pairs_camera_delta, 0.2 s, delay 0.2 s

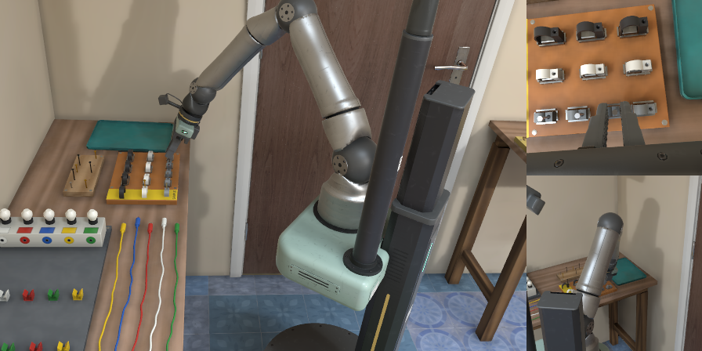R -281 -70 1576, -49 77 41, -10 -52 85, 15. Base. Camera 866, 8 -84 -53

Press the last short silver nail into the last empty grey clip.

position x=-54 y=-8 z=-46 rotation rx=+0.9 ry=+2.0 rz=-3.1 grip=+6 | base forward=+0 left=+0 turn_left=+0.0
